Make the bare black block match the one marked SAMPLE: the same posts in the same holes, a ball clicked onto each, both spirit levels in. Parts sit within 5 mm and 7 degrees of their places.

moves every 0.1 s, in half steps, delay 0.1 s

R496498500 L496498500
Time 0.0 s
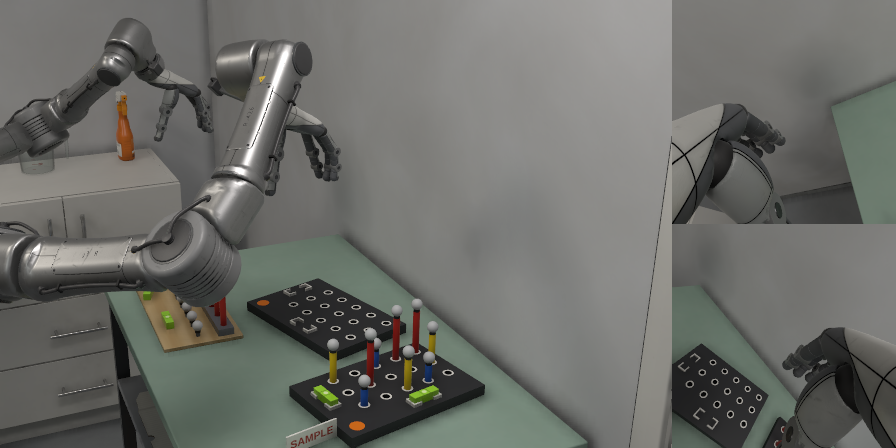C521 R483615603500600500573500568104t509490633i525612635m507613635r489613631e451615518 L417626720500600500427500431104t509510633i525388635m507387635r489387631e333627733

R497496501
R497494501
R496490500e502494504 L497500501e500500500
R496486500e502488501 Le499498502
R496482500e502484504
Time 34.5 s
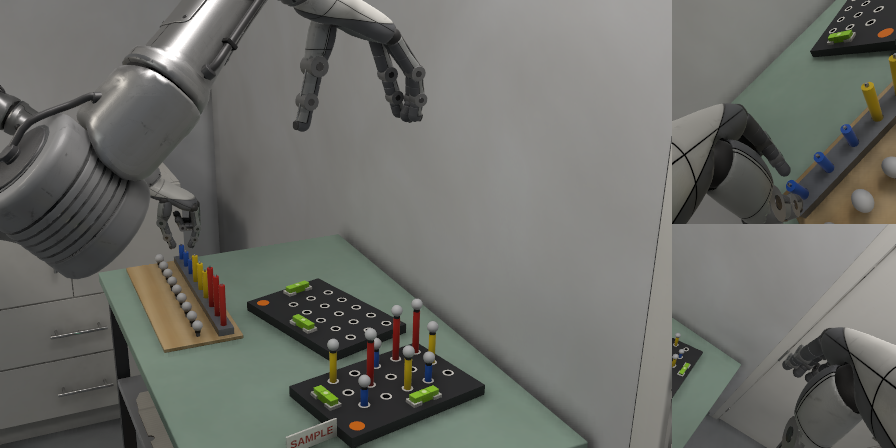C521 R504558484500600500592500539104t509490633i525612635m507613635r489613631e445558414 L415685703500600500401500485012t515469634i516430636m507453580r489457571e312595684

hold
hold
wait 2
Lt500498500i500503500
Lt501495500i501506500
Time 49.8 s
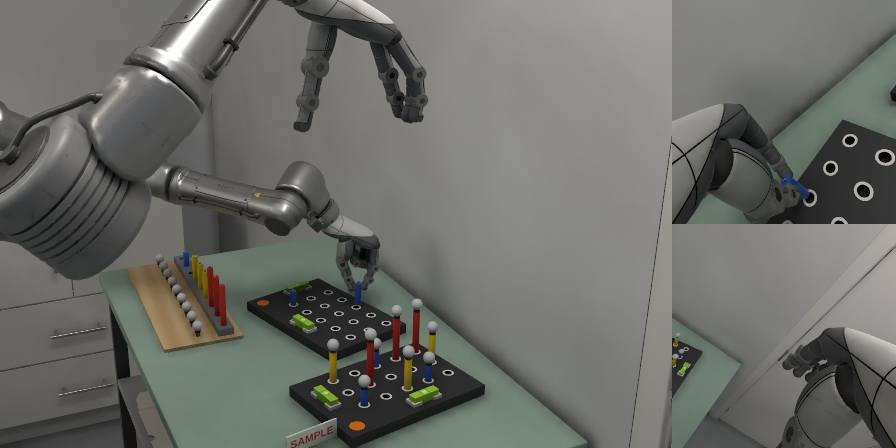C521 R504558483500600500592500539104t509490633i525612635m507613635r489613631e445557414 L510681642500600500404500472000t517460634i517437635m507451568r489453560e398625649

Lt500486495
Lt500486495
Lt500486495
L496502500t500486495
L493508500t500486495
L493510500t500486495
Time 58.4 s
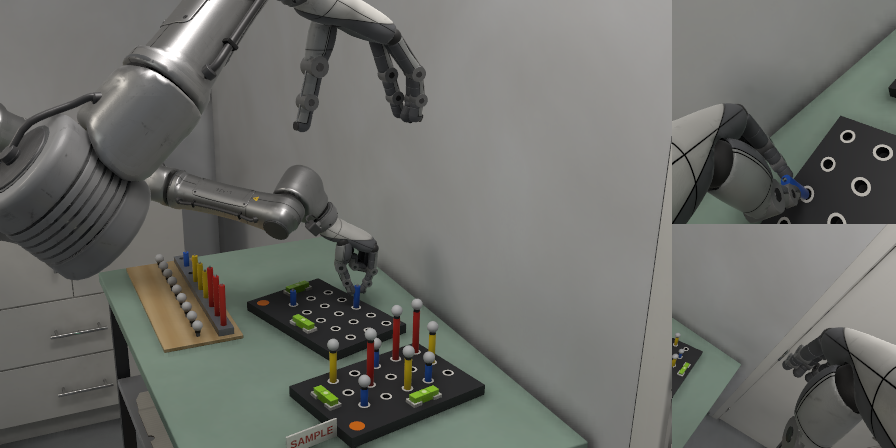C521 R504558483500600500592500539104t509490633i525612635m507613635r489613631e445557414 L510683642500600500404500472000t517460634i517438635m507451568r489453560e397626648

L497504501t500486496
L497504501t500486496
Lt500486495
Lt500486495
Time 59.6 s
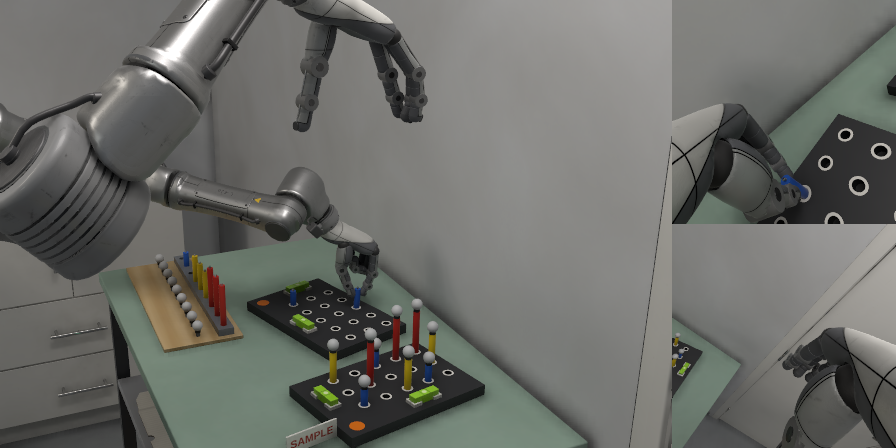C521 R504558483500600500592500539104t509490633i525612635m507613635r489613631e445557414 L510685642499600500404499472000t517460634i517437635m507451568r489453560e397626647

L497502501497500501500t500486495
L497502501t500486495
L497502501t500486495
L497504501500502500500t500486495
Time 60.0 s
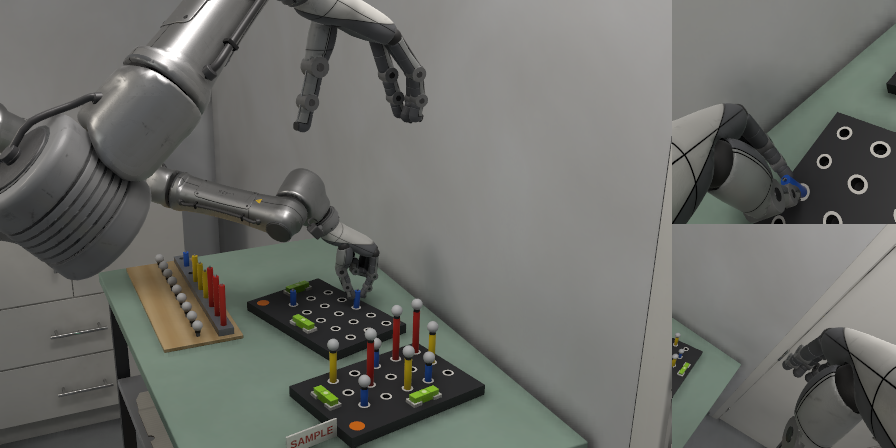C521 R504558483500600500592500539104t509490633i525612635m507613635r489613631e445557414 L510686642499600498404498472000t517460634i517437635m507451568r489453560e398627647

L497504501499502502500t500486495
L497502501t500486495
L497502501t500486495
L497504501t500486495
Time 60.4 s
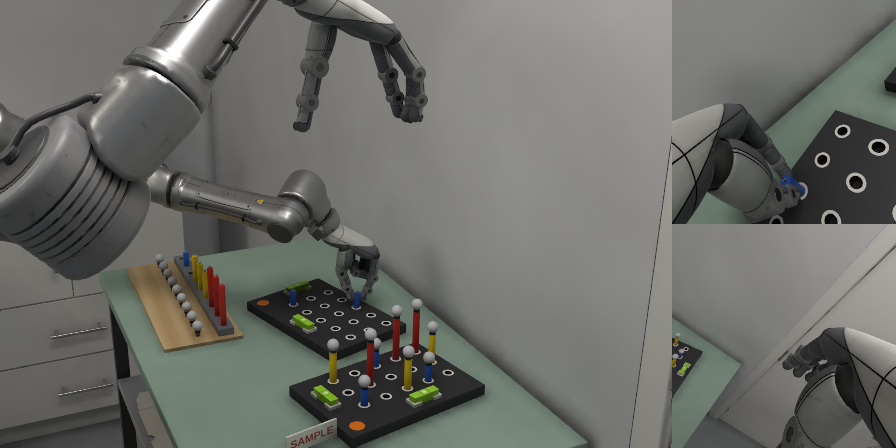C521 R504558483500600500592500539104t509490633i525612635m507613635r489613631e445557414 L510687642498600498404497473000t517460634i517438635m507451568r489453560e398627646

L496504500t500486495
L496506500497500501500t500486496
L497506501t500486496
Lt500486496
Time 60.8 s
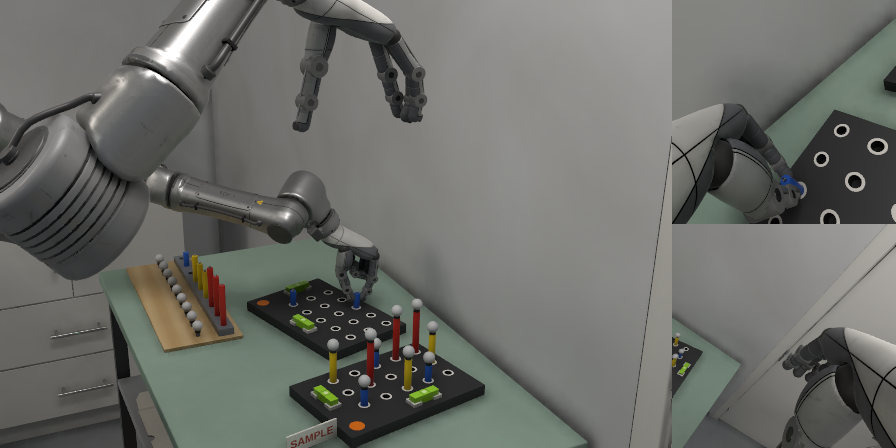C521 R504558483500600500592500539104t509490633i525612635m507613635r489613631e445557414 L510687642498600497404497473000t517460634i517438635m507451568r489453560e398627646

Lt500486495
Lt500486495
L496504502499500502500t500486495
Lt500486495
Lt500486495
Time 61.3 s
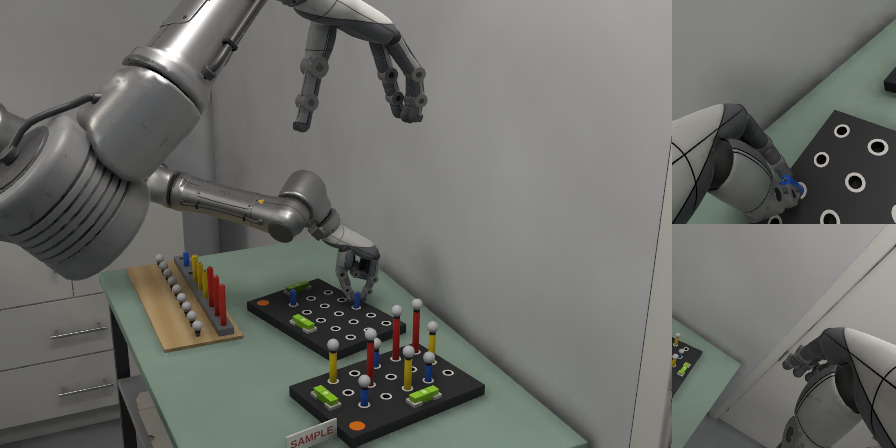C521 R504558483500600500592500539104t509490633i525612635m507613635r489613631e445558414 L510687642497600497404496473000t517460634i517438635m507451568r489453560e398626646

L496502500t500486495i502512496
Lt500486495
L497498501t500486495
Lt500486496
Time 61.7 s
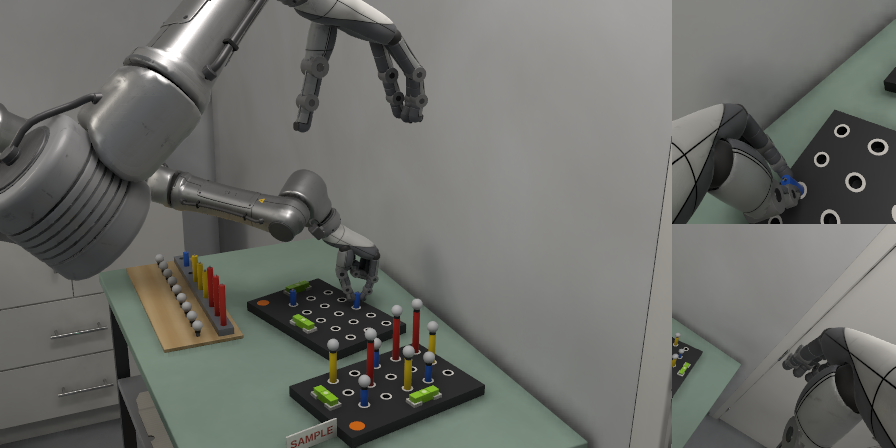C521 R504558483500600500592500539104t509490633i525612635m507613635r489613631e445558414 L510687642497600497404496473000t517460634i517438635m507451568r489453560e399626646

Lt500486495
Lt500485495
Lt500485495
Lt500485495
L495500501t500486495
L493500500t500486495
Lt500486495
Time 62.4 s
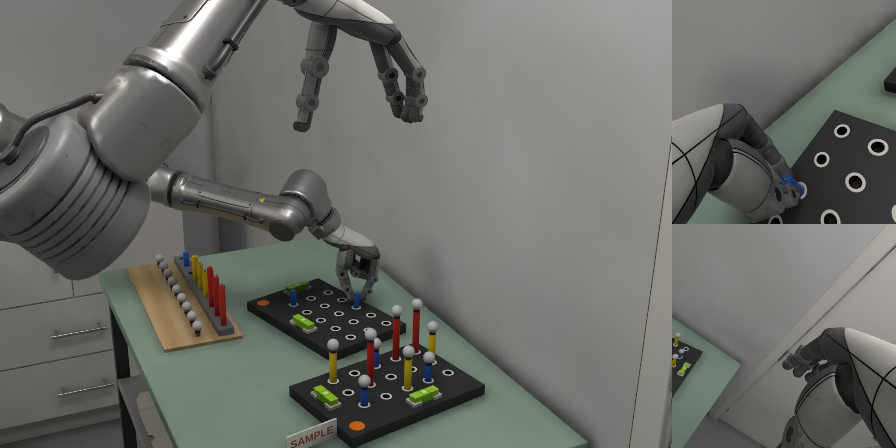C521 R504558483500600500592500539104t509490633i525612635m507613635r489613631e445557414 L510687642497600497404496473000t517460634i517438635m507451568r489453560e398626646

Lt500486495
Lt500486495
Lt500486495
Lt500489496i502511496
L496500500t500496499i501504499
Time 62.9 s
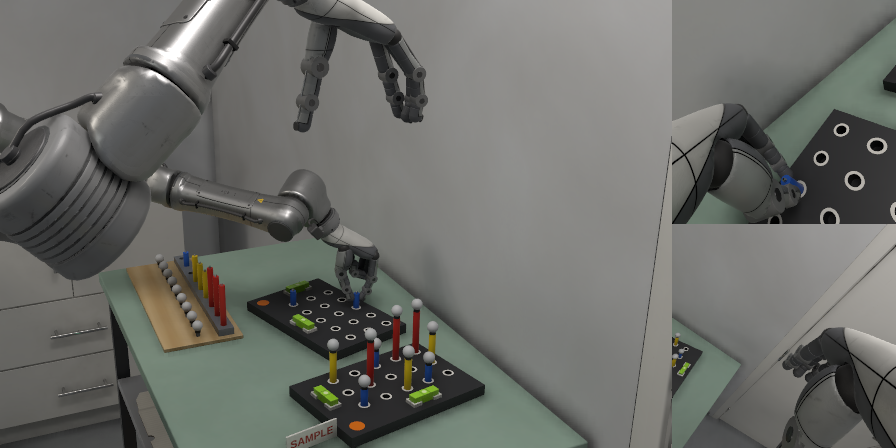C521 R504558483500600500592500539104t509490633i525612635m507613635r489613631e445557414 L509687642497600497404496473000t517460634i517437635m507451568r489453560e398626647

Lt500501500i500499500
hold
hold
L497496501t500501500i500499500
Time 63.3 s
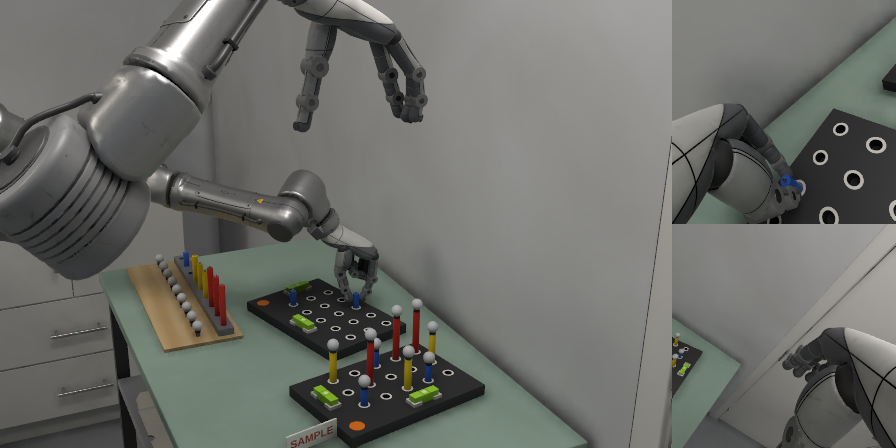C521 R504558483500600500592500539104t509490633i525612635m507613635r489613631e445557414 L509687642497600497404496473002t516462634i517436635m507451568r489453560e398627647

L497492501t499502500i499497500
L493478503t499504500i499496500
L490464505m500500501r500501501
L467458520i500499500m500502504r500502505
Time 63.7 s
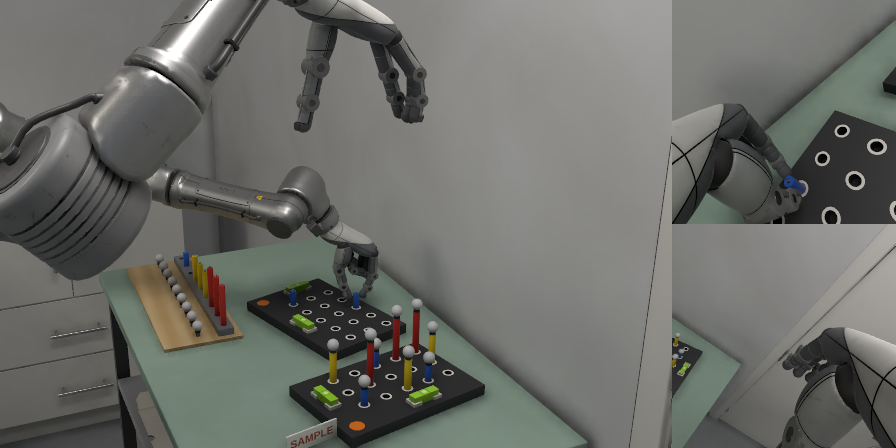C521 R504558483500600500592500539104t509490633i525612635m507613635r489613631e445558414 L509684642497600497404496473007t516465634i517433635m507451568r489453560e398626647

L440460533501500498500t500502500m500501504r500503507
L415466547t500501500m500501508r500503507
L404474554m500499505r500501506
L400482556m500500504e412490563
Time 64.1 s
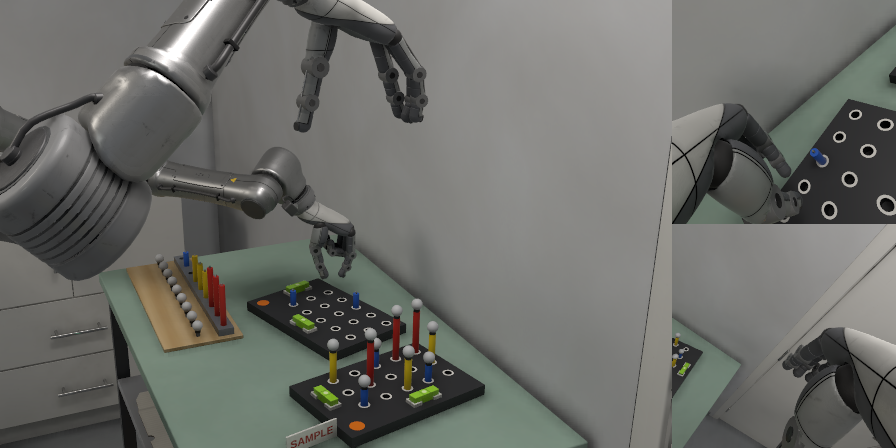C521 R504558483500600500592500539104t509490633i525612635m507613635r489613631e445557414 L498677648498600498404498472008t516467634i517432635m507453573r489456567e386625658

L400488556500500500500m500500502e411486558
L400492556m500500502r500500501
L400494556m500500502
L400496556500500500500m500500502
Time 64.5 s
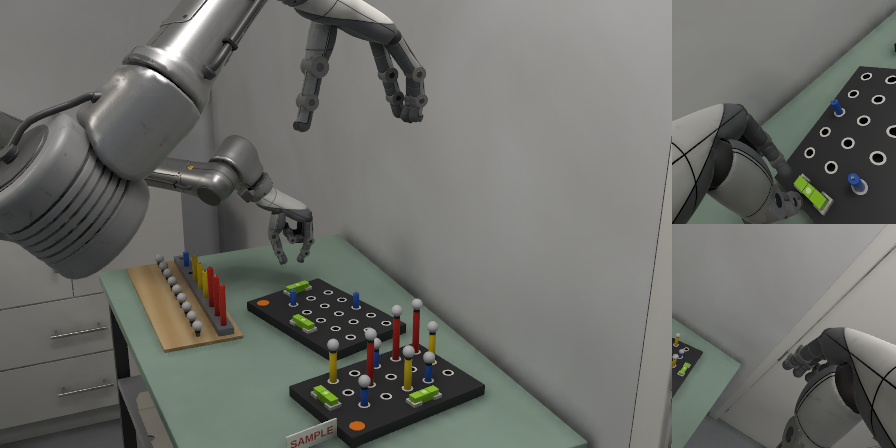C521 R504558484500600500592500539104t509490633i525612635m507613635r489613631e444557413 L475674661499600498404499472008t516467634i517432635m507453577r489456571e366624671

L397498557m500500502
L397500557
L400500556
L401502554500500500500
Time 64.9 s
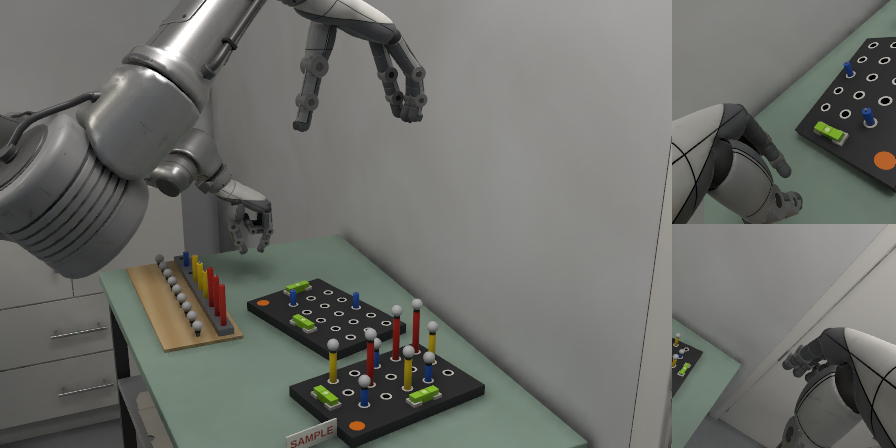C521 R504558484500600500592500539104t509490633i525612635m507613635r489613631e445557414 L454674673500600499404499472008t516467634i517432635m507453579r489456571e344619679

L400504556e410454517
L400506556e414448513
L401508554502500501500e416448507
L409512550e426454502
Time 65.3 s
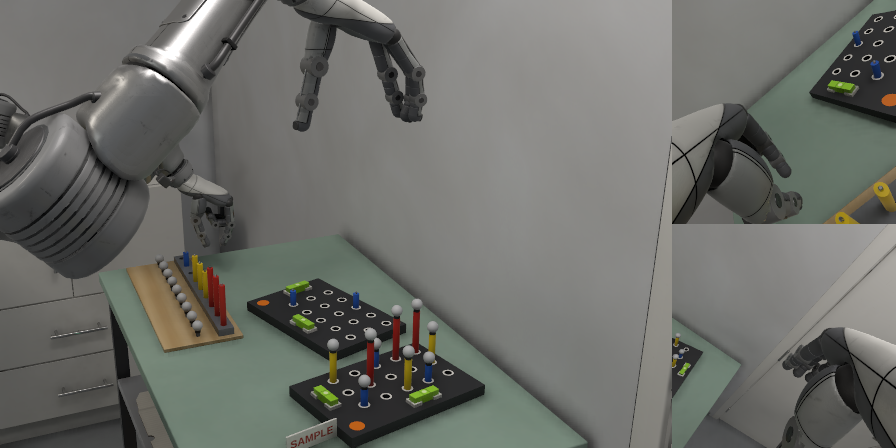C521 R504558484500600500592500539104t509490633i525612635m507613635r489613631e445558414 L436675683500600499404500472008t516467634i517432635m507453580r489456571e324610682

L420516543500500500500e440462498
L447520529e466480498
L473520514
L491512504
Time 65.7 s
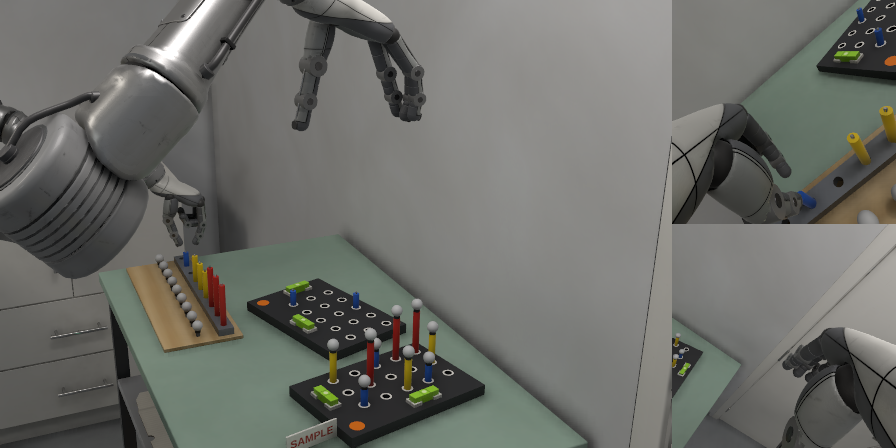C521 R504558484500600500592500539104t509490633i525612635m507613635r489613631e445558414 L419679693500600500404500472008t516467634i517432635m507453580r489456571e311601682

L497504501
hold
hold
hold
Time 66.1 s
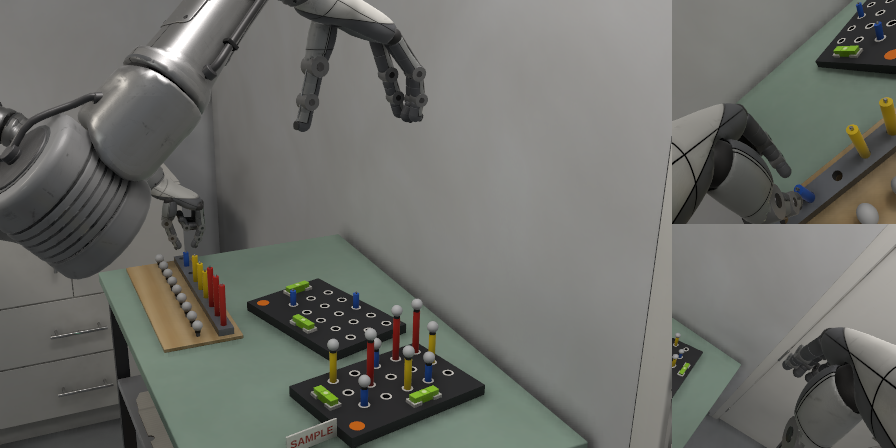C521 R504558484500600500592500539104t509490633i525612635m507613635r489613631e445558414 L419680693500600500404500472008t516467634i517432635m507453580r489456571e310602682

hold
hold
L501498498
hold
hold
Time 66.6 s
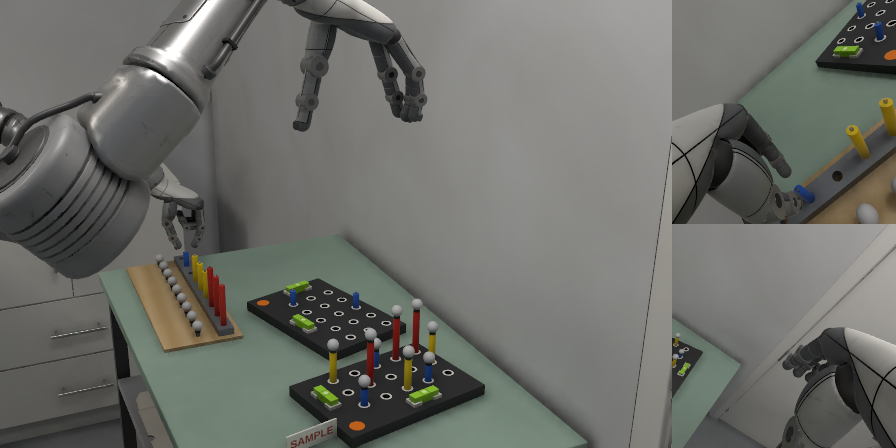C521 R504558484500600500592500539104t509490633i525612635m507613635r489613631e445558414 L419680693500600500404500472008t516467634i517432635m507453580r489456571e310602682

hold
L497514498
L495528497
L495528497
L497520498
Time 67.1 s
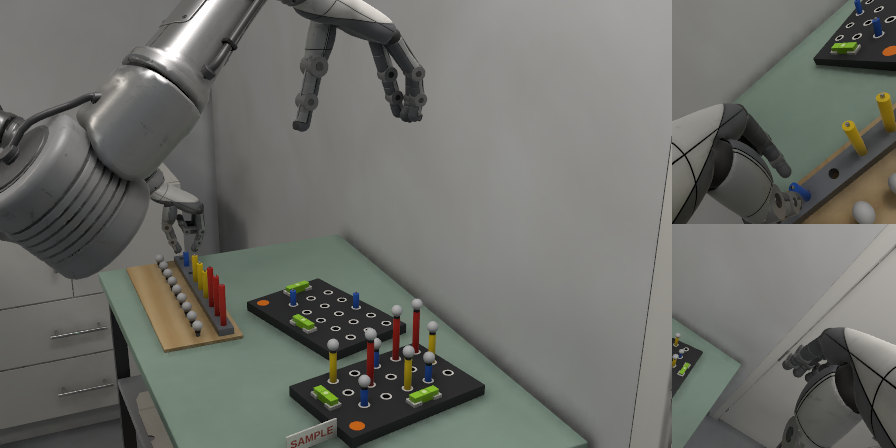C521 R504558484500600500592500539104t509490633i525612635m507613635r489613631e445558414 L419683693500600500404500472008t516467634i517432635m507453580r489456571e310604682

L498512499
hold
hold
hold
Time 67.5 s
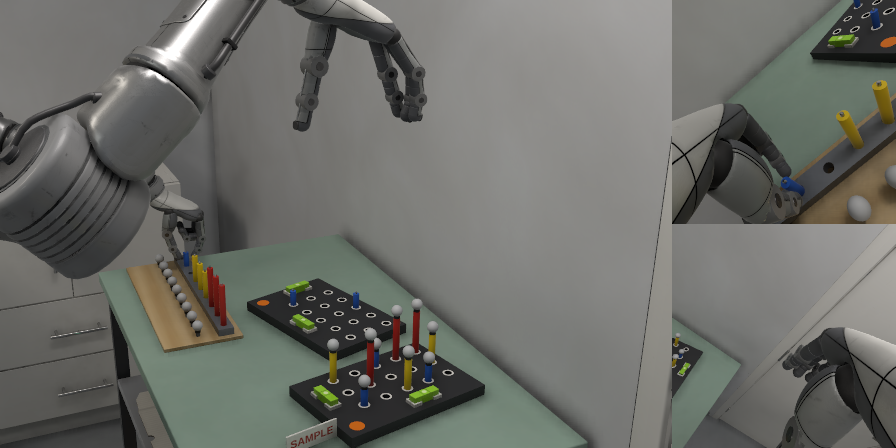C521 R504558484500600500592500539104t509490633i525612635m507613635r489613631e445558414 L419686693500600500404500472008t516467634i517432635m507453580r489456571e311607681

Lt501497500i500503500
Lt501495500i500504500
Li500504500
Lt501496500i501505500
Lt501496500i501505500
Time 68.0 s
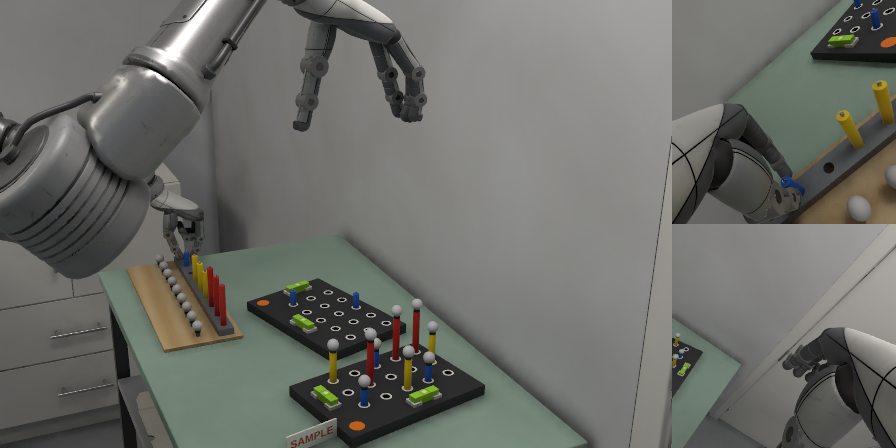C521 R504558484500600500592500539104t509490633i525612635m507613635r489613631e445558414 L419686693500600500404500472002t516463634i517436636m507453580r489456571e311607681

Lt500499500i500501500
Lt501494498i501505498m500500499r500500499
Lt501488496i501511496m500500497r500500497
Lt501486495i502514495
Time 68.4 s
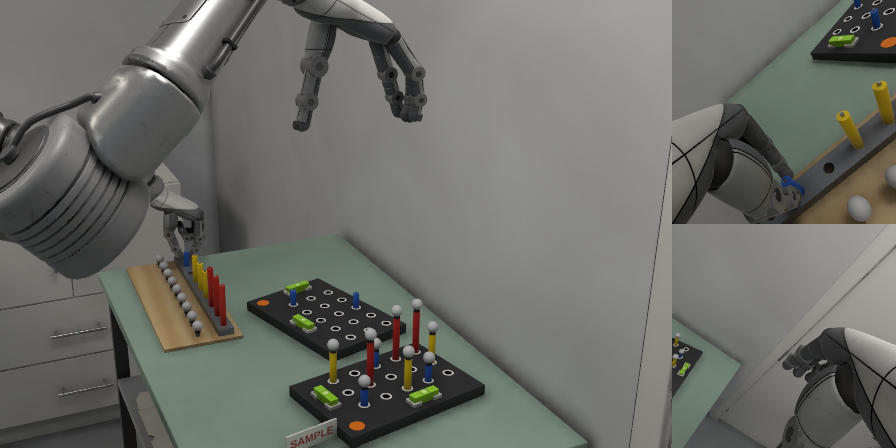C521 R504558484500600500592500539104t509490633i525612635m507613635r489613631e445558414 L419686693500600500404500472000t517462634i517437636m507453579r489456570e311607681

Lt501487495m500500497r500500497
L498488499t501486495i502514495m500500497r500500497
L498470499t501486496m500500497r500500497
L508450491t501487496m500500497r500500497
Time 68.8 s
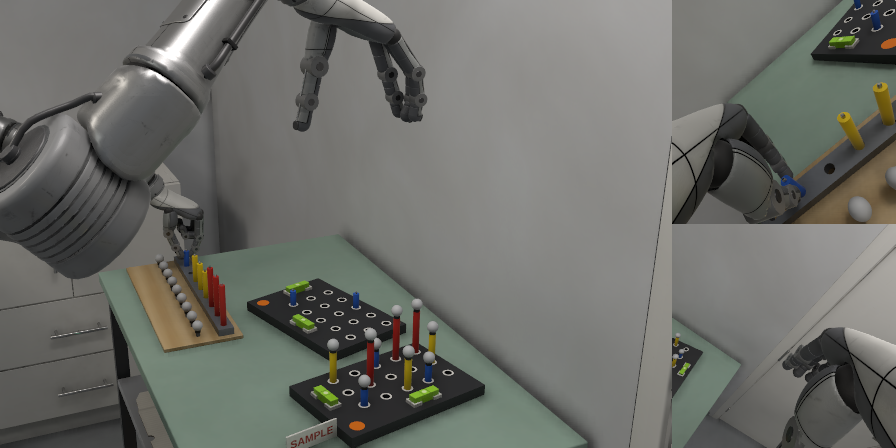C521 R504558484500600500592500539104t509490633i525612635m507613635r489613631e445558414 L419686693500600500404500472000t517461634i517438635m507453576r489456567e310606681

L526434473t501486496m500500497r500499497
L546436455t501486495m500500497r500499497
L566450437t501486495m500500497r500499497
L577468428500500500500t501486495m500500497r500499498
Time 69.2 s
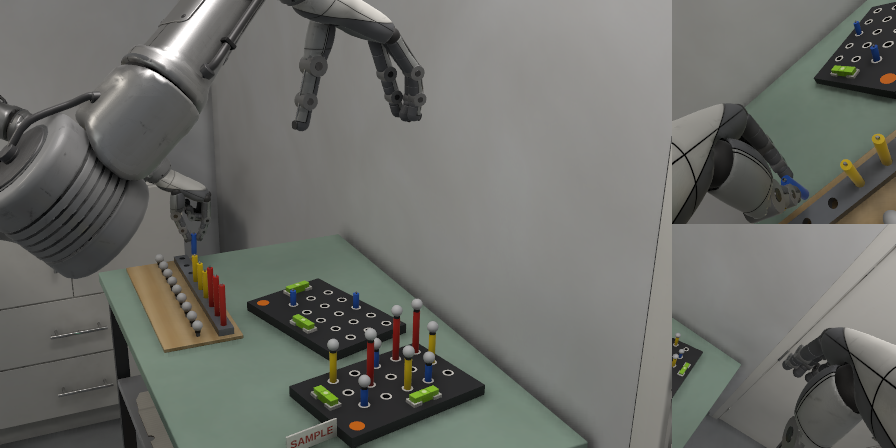C521 R504558484500600500592500539104t509490633i525612635m507613635r489613631e445558414 L426673686500600500404500472000t517461634i517438635m507452572r489455563e313602683

L582478424t501487496m500500497
L582486424t501487496m500499498r500498499
L583492422t501487496
L583494422t501486495e600546479
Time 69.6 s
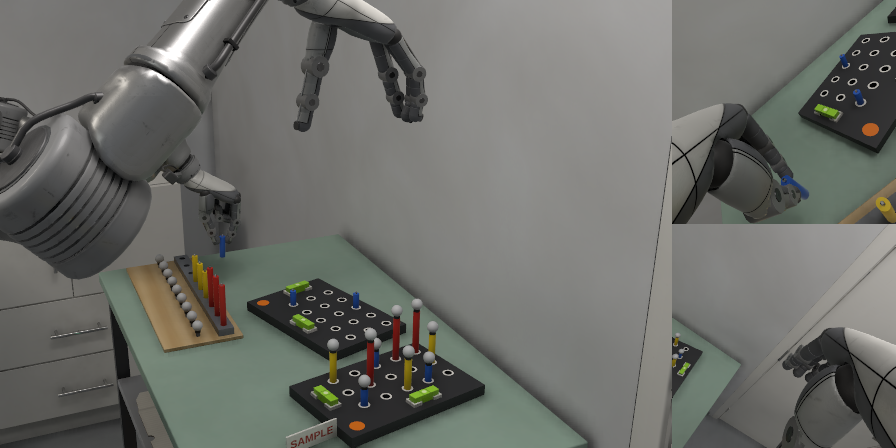C521 R504558484500600500592500539104t509490633i525612635m507613635r489613631e445558414 L441669672500600500404500472000t517461634i517438635m507452569r489454561e329612682

L582498424t501486495e600542474
L582502424t501486495e600540467
L582506424t501487496e601538461
L582506424t501487496
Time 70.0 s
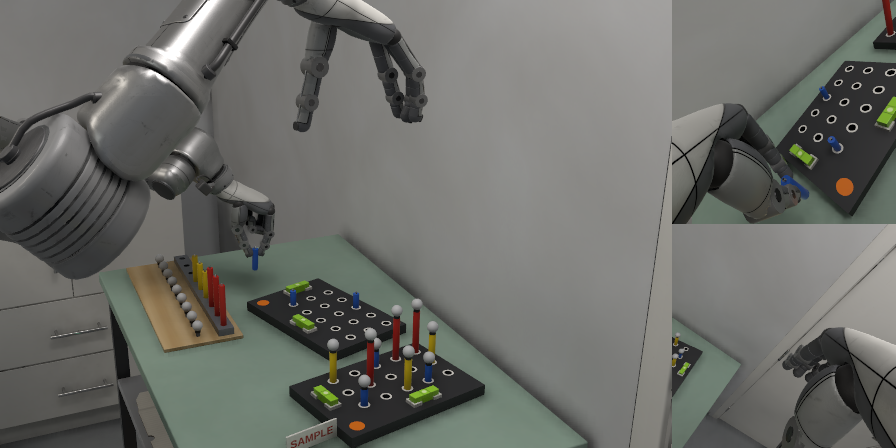C521 R504558484500600500592500539104t509490633i525612635m507613635r489613631e445558414 L462669654499600500404499472000t517460634i517438635m507451568r489453560e350622677

L581508425t501487496
L581510425t501486495
L581512425t501486495
L579516424t501486495
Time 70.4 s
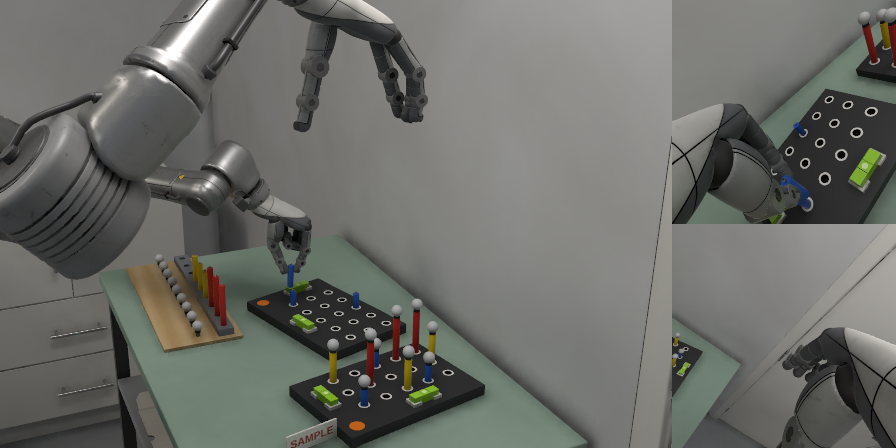C521 R504558484500600500592500539104t509490633i525612635m507613635r489613631e445558414 L480672638499600500404499472000t517461634i517438635m507451568r489453560e371628666

L580518427t501487496e586510433
L571522433t501487496e576506437
L558524447t501487496e559506442
L537526466t501486495
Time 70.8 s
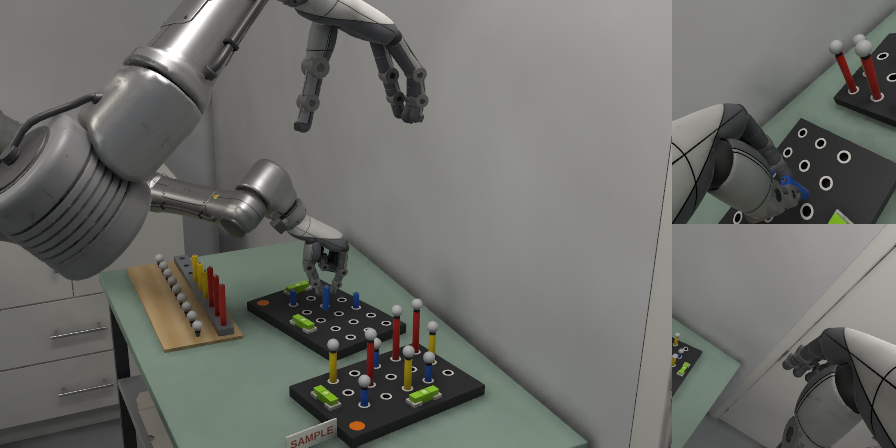C521 R504558483500600500592500539104t509490633i525612635m507613635r489613631e445557414 L495675624499600500404499472000t517461634i517438635m507451568r489453560e389630653

L514526485t501486495
L499522497t501486495
Lt501487496
Lt501487496
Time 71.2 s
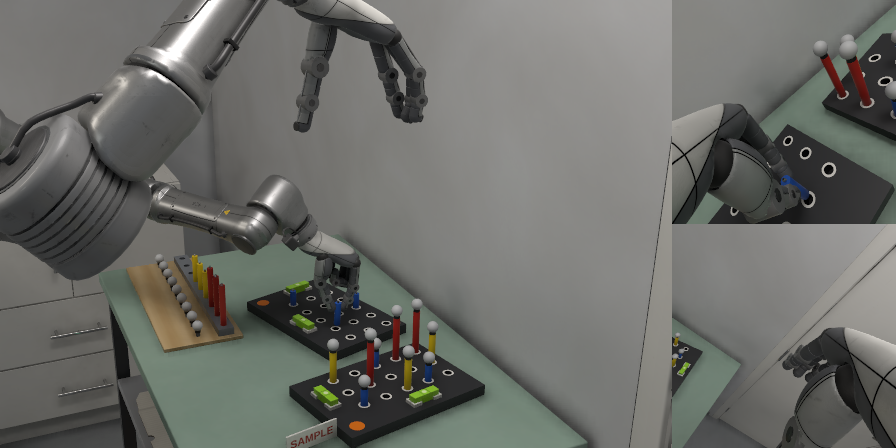C521 R504558483500600500592500539104t509490633i525612635m507613635r489613631e445557414 L500681619499600500404499472000t517460634i517438635m507451568r489453560e393632646

Lt501487496
Lt501486495
Lt501486495
L496498502t501486495
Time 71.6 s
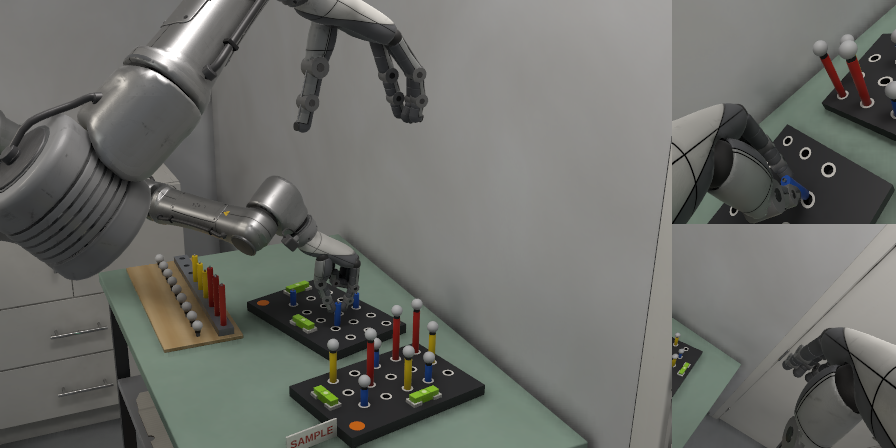C521 R504558483500600500592500539104t509490633i525612635m507613635r489613631e445557414 L500681619500600500404500472000t517461634i517438635m507451568r489453560e393633646

L495498504t501487496
Lt501487496
Lt501487496
Lt501486495
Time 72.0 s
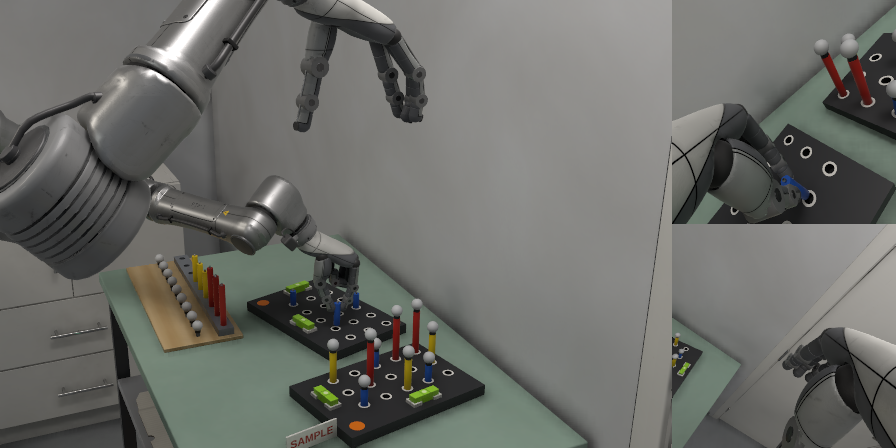C521 R504558483500600500592500539104t509490633i525612635m507613635r489613631e445557414 L500681619500600500404500472000t517461634i517438635m507451568r489453560e393633647

Lt501486495
Lt501486495
L495500501t501487496
L493504500t501487496
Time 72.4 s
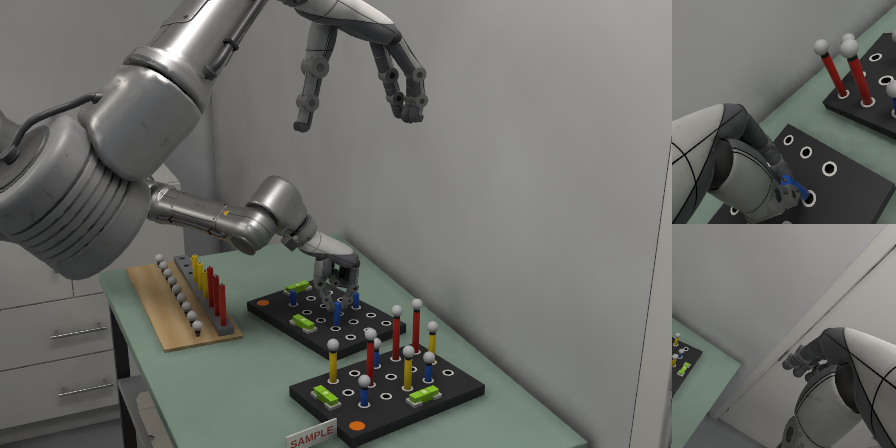C521 R504558483500600500592500539104t509490633i525612635m507613635r489613631e445557414 L500681619500600500404500472000t517460634i517438635m507451568r489453560e393633647

L493508500t501487496
L495508501t501486495
L497508501t501486495
L499506502t501486495
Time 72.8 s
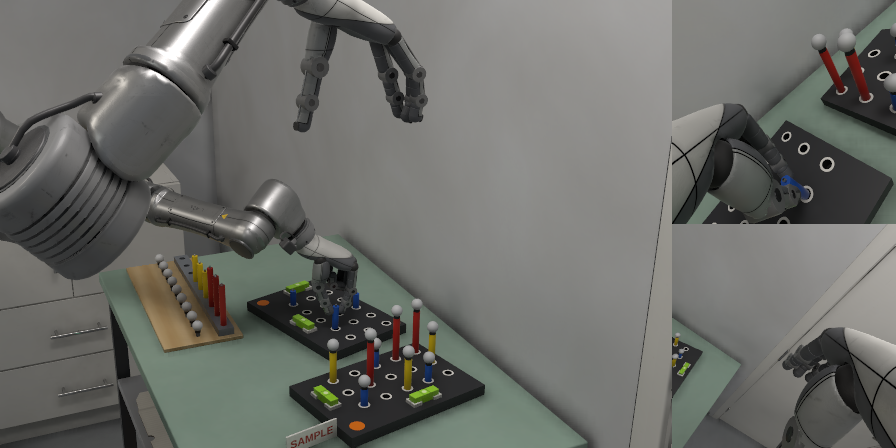C521 R504558483500600500592500539104t509490633i525612635m507613635r489613631e445557414 L499683619500600500404500472000t517461634i517438635m507451568r489453560e392634647

Lt501487496
L497500501t501487496
Lt501487496
L496502500t501486496
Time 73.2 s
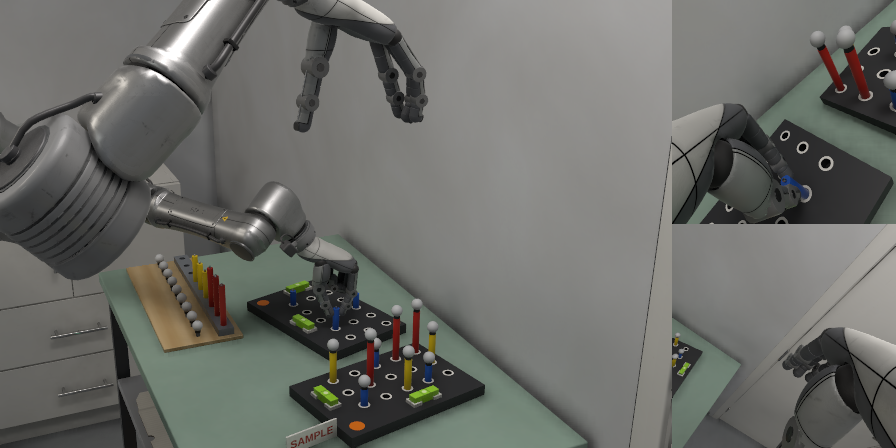C521 R504558483500600500592500539104t509490633i525612635m507613635r489613631e445557414 L500684619500600500404500472000t517461634i517438635m507451568r489453560e392634646

L496504500t501486495
L497508501t501486495
L496510502t501487495
L495508501t501487496
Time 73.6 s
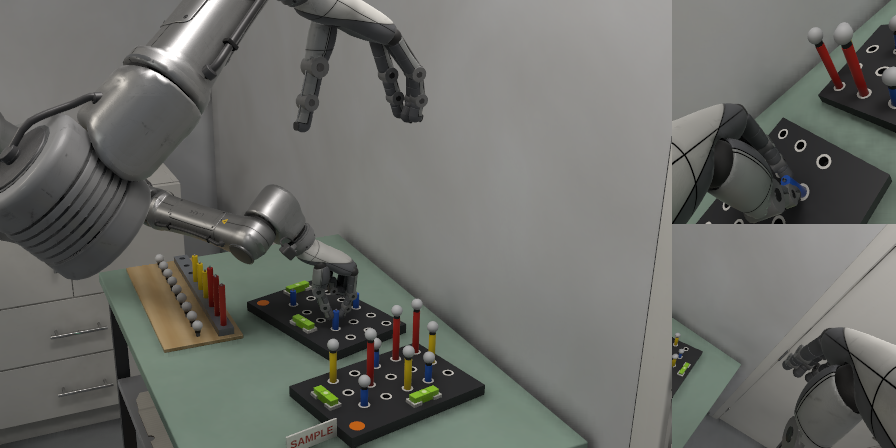C521 R504558483500600500592500539104t509490633i525612635m507613635r489613631e445557414 L499685619500600500404500472000t517460634i517438635m507451568r489453560e392635646

L496504500t501487496
Lt501487496
Lt501486495
Lt501486495
Lt501490497i502511497
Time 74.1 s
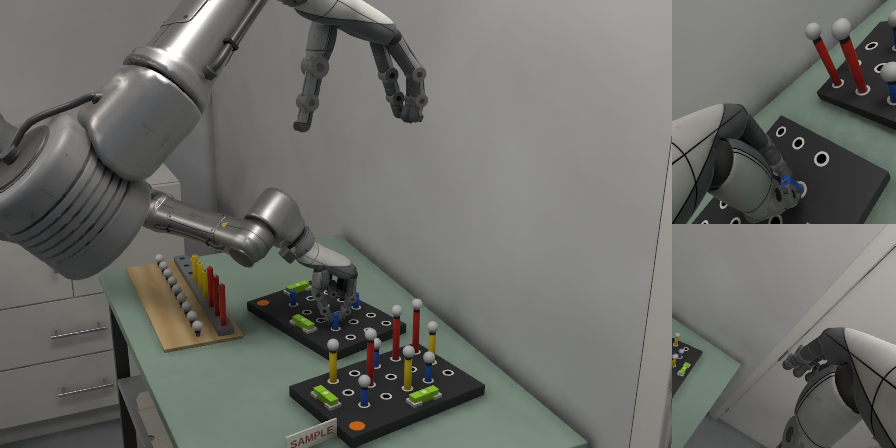C521 R504558483500600500592500539104t509490633i525612635m507613635r489613631e445557414 L499687619500600500404500472000t517461634i517438635m507451568r489453560e391635645

Lt500497499i501504499
L497500501t500501500i500500499
Li500499500
L497498501t500501500
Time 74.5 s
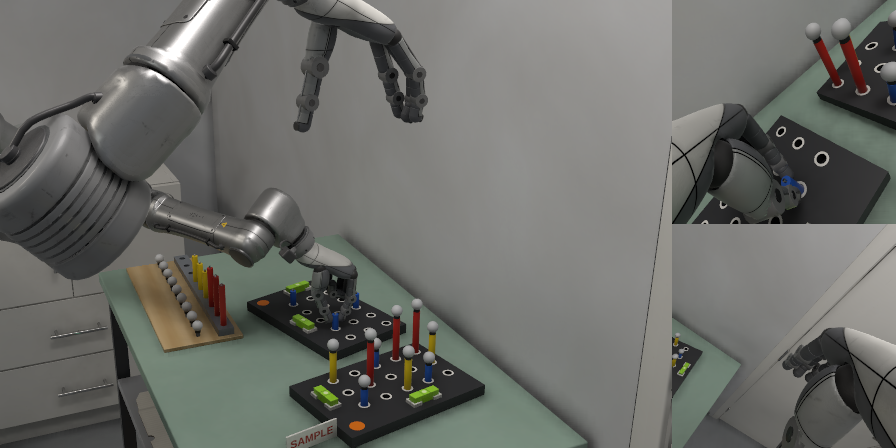C521 R504558483500600500592500539104t509490633i525612635m507613635r489613631e445557414 L499687619500600500404500472002t516462634i517437636m507451568r489453560e391635645

L497494501i500499500
L496490502t499503500i499497500
L495478504t499504500i499496500
L490464508i499497500m500500501r500501501
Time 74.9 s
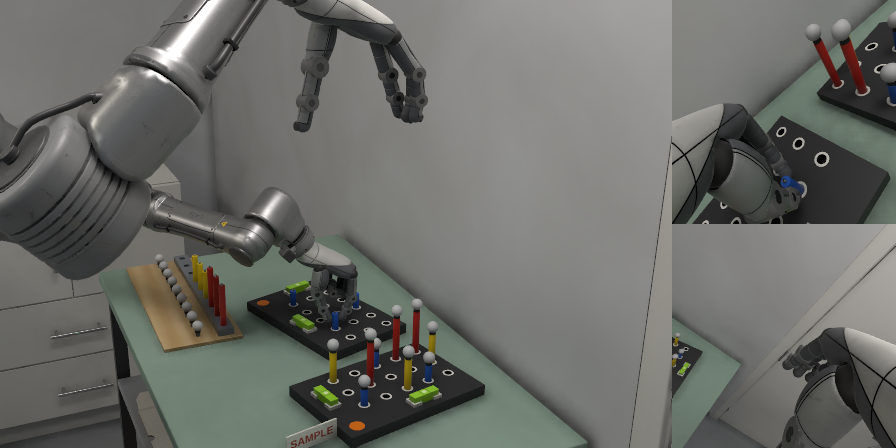C521 R504558483500600500592500539104t509490633i525612635m507613635r489613631e445557414 L499686619500600500404500472004t516463634i517435636m507451568r489453560e391635646

L468454522m500502504r500502505
L443452540m500501504r500503507e459482555
L423460556m499501507r500503507e439482566
L414468564r500501506
